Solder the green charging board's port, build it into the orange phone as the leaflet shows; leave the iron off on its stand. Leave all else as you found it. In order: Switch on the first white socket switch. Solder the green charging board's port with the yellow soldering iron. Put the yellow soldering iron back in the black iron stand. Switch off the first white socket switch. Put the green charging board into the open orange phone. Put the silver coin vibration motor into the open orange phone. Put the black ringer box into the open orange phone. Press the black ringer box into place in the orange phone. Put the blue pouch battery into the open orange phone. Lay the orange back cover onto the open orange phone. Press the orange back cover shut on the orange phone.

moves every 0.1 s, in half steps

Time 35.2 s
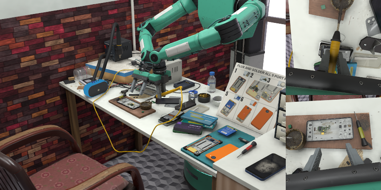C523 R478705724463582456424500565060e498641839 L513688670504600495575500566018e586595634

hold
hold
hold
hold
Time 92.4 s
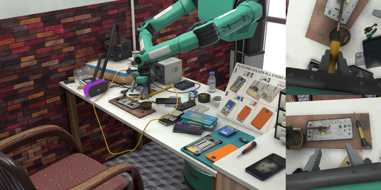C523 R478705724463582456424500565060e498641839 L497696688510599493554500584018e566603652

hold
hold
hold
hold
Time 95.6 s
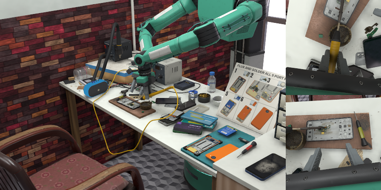C523 R478705724463582456424500565060e498641839 L497696688510599493554500584018e566603652

hold
hold
hold
hold
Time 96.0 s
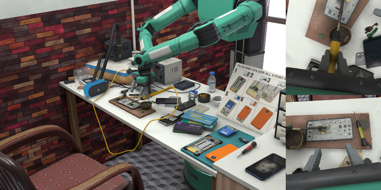C523 R478705724463582456424500565060e498641839 L497696688510599493554500584018e566603652

hold
hold
hold
hold
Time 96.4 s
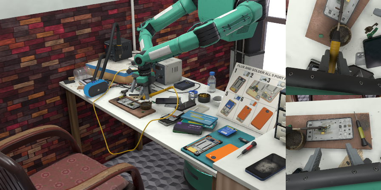C523 R478705724463582456424500565060e498641839 L497696688510599493554500584018e566603652

L502496501
L502494501
L503494499
L505496499
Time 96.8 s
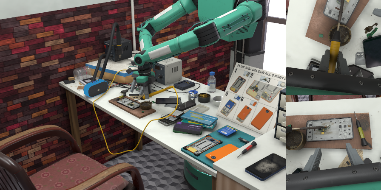C523 R478705724463582456424500565060e498641839 L497696688511599493554500584018e566603652

hold
L503498499
hold
hold
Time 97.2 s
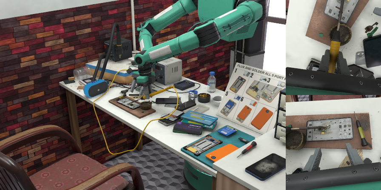C523 R478705724463582456424500565060e498641839 L497696688511599493554500584018e566602651

L502500501
L502502501
L503502499
hold
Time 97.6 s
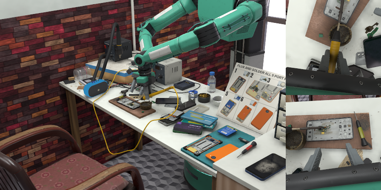C523 R478705724463582456424500565060e498641839 L497696688510599493554500584018e566603652

hold
hold
hold
hold
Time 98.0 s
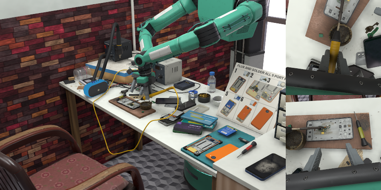C523 R478705724463582456424500565060e498641839 L497696687510599493554500584018e566603651

hold
hold
hold
hold
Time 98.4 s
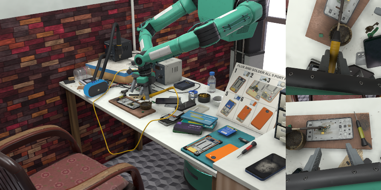C523 R478705724463582456424500565060e498641839 L497696687510599493554500584018e566603652

hold
hold
hold
hold
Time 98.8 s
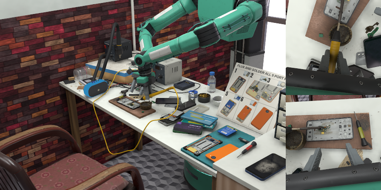C523 R478705724463582456424500565060e498641839 L497696687510599493554500584018e566603652

hold
hold
hold
hold
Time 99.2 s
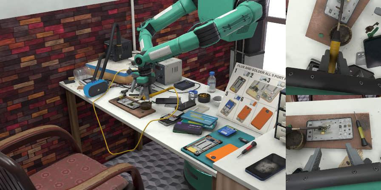C523 R478705724463582456424500565060e498641839 L497696687510599493554500584018e566603652

hold
hold
L502496501
L502494501
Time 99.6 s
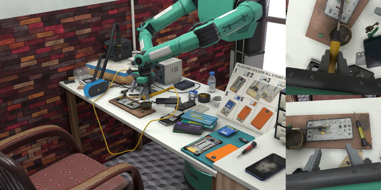C523 R478705724463582456424500565060e498641839 L497696687511599493554500584018e566603652

L503494499
L505496499
hold
L503498499
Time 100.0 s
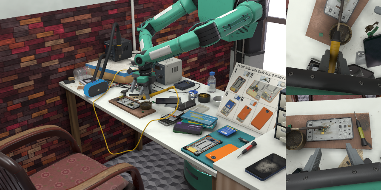C523 R478705724463582456424500565060e498641839 L497696687511599493554500584018e567603651

hold
hold
L502502501
L502504501
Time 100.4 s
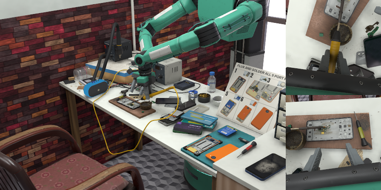C523 R478705724463582456424500565060e498641839 L497696687511599493554500584018e566603651

hold
hold
hold
hold
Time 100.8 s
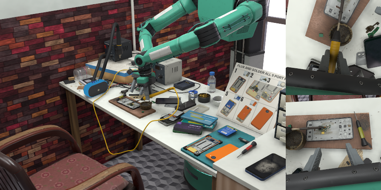C523 R478705724463582456424500565060e498641839 L497697687510599493554500584018e566603651

hold
hold
hold
hold
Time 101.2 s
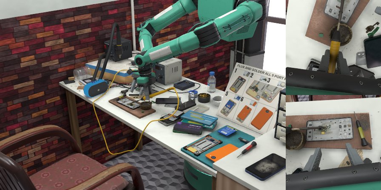C523 R478705724463582456424500565060e498641839 L497697687510599493554500584018e566603651

hold
hold
hold
hold
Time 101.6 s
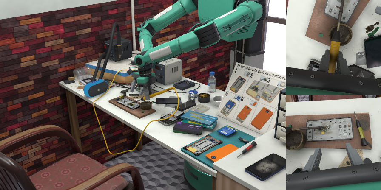C523 R478705724463582456424500565060e498641839 L497697687510599493554500584018e566603651

hold
hold
hold
hold
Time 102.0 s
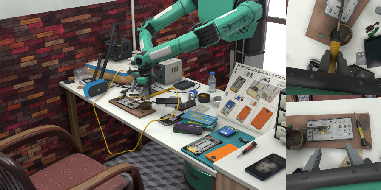C523 R478705724463582456424500565060e498641839 L497697687511599493554500584018e566603651

hold
hold
hold
hold
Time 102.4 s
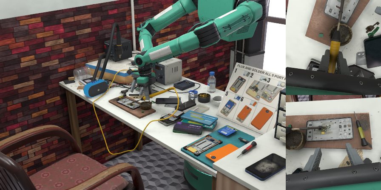C523 R478705724463582456424500565060e498641839 L497697687511599493554500584018e566603651

hold
hold
hold
hold
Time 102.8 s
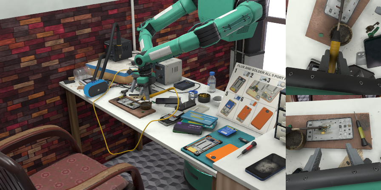C523 R478705724463582456424500565060e498641839 L497697687511599493554500584018e566603651

hold
hold
hold
L503494499
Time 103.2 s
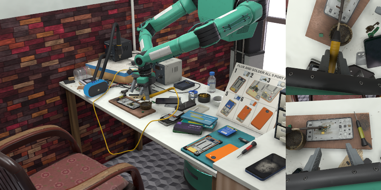C523 R478705724463582456424500565060e498641839 L497697687511599493554500584018e566603651

L503490499
L503490499
L503492499
hold
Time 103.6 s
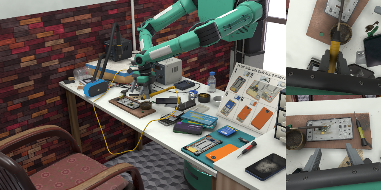C523 R478705724463582456424500565060e498641839 L497695687511599493554500584018e567602651

hold
hold
L501502503
L500506504
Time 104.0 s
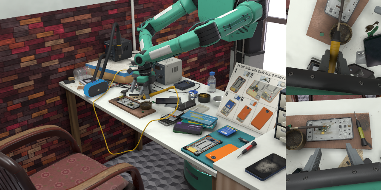C523 R478705724463582456424500565060e498641839 L497695687511599493554500584018e567602651

hold
hold
hold
hold
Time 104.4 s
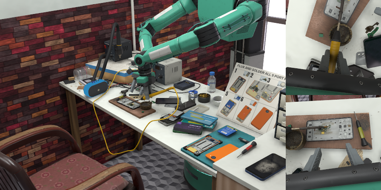C523 R478705724463582456424500565060e498641839 L497696687511599493554500584018e566603652

hold
L502500501
L502502501
L502502501
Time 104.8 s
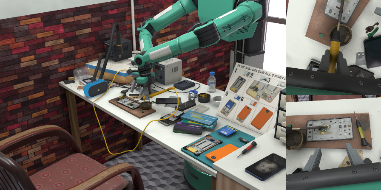C523 R478705724463582456424500565060e498641839 L497697687511599493554500584018e566603652

hold
hold
hold
hold
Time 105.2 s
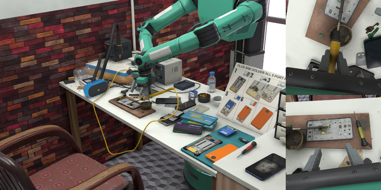C523 R478705724463582456424500565060e498641839 L497697687510599493554500584018e566603652

hold
hold
hold
hold
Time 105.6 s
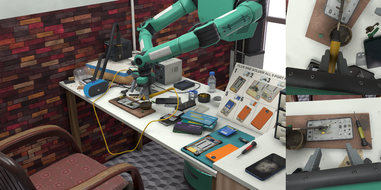C523 R478705724463582456424500565060e498641839 L497697687510599493554500584018e566603652

hold
hold
hold
hold
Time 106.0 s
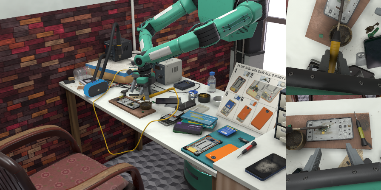C523 R478705724463582456424500565060e498641839 L497697687510599493554500584018e566603652

hold
hold
hold
hold
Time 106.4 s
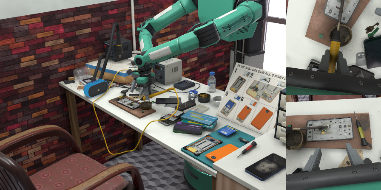C523 R478705724463582456424500565060e498641839 L497697687510599493554500584018e566603652

hold
hold
hold
hold
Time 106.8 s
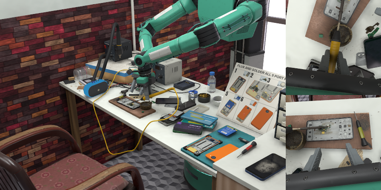C523 R478705724463582456424500565060e498641839 L497697687511599493554500584018e566603652

hold
hold
hold
hold
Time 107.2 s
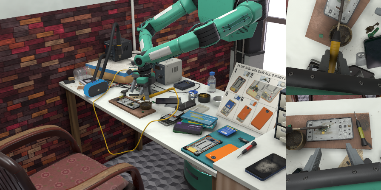C523 R478705724463582456424500565060e498641839 L497697687511599493554500584018e566603652

hold
hold
hold
hold
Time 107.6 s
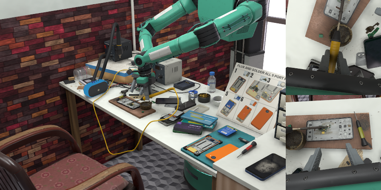C523 R478705724463582456424500565060e498641839 L497697687511599493554500584018e566603652

hold
hold
hold
hold
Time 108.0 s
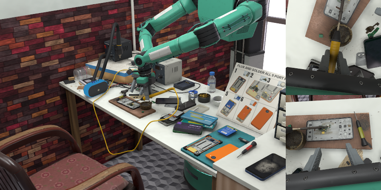C523 R478705724463582456424500565060e498641839 L497697687511599493554500584018e566603652

hold
hold
hold
L503496499
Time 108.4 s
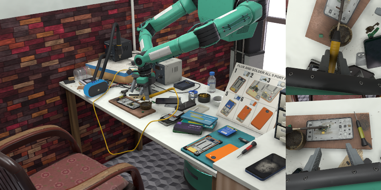C523 R478705724463582456424500565060e498641839 L497697687511599493554500584017e566603652

L503494499
L502494501
L501496503
hold
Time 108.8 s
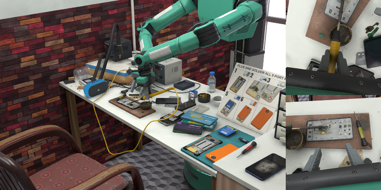C523 R478705724463582456424500565060e498641839 L497696687511599493554500584017e566603652

hold
L502498501
hold
L502498501
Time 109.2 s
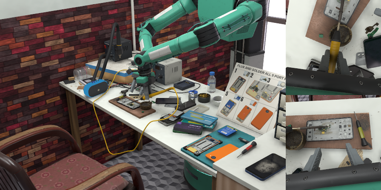C523 R478705724463582456424500565060e498641839 L497696688511599493554500584017e566603652

hold
L502496501
L502484501
L503468499498500499500
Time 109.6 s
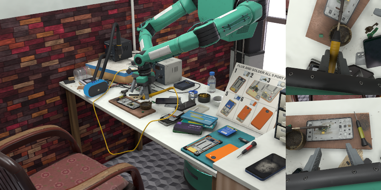C523 R478705724463582456424500565060e498641839 L497695688511599493554500584017e566602652

L509450493498502496500
L519440483498506496500
L538456462499516497500
L556478445499528497500
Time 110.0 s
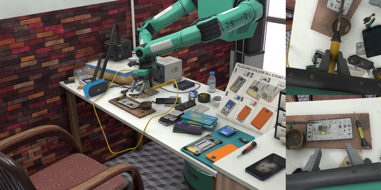C523 R478705724463582456424500565060e498641839 L501685683512599491560500580018e570596646

L564494435501532498500
L560500438500528500500e553486457
L540510459498518499500
L519516483498508499500
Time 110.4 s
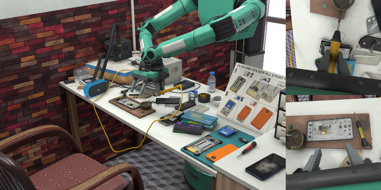C523 R478704724462582456424500565060e498641839 L513685671510599489575500566017e582593637

L506514497
hold
hold
hold
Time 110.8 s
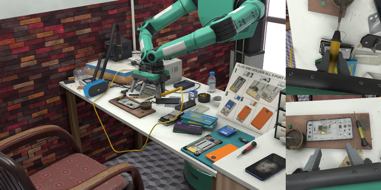C523 R478705724463582456424500565060e498641839 L513687670510599488576500565017e582594637

hold
L502508501
L502518501
L503522502
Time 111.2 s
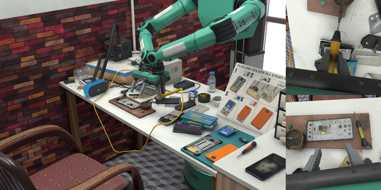C523 R478705724463582456424500565060e498641839 L513690670510599488576500566017e582595637

L503520502
L502516501
L502512501
L502506501
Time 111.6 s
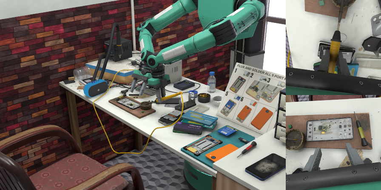C523 R478705724463582456424500565060e498641839 L513694670510599488576500565018e581597638

hold
hold
hold
hold
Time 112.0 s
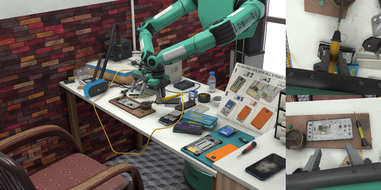C523 R478705724463582456424500565060e498641839 L513694670510599488576500565017e581598638

hold
hold
hold
hold
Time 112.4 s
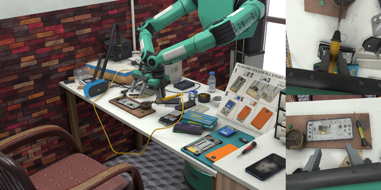C523 R478705724463582456424500565060e498641839 L513694670510599488576500565017e581598638

hold
hold
L502484501
L500470504
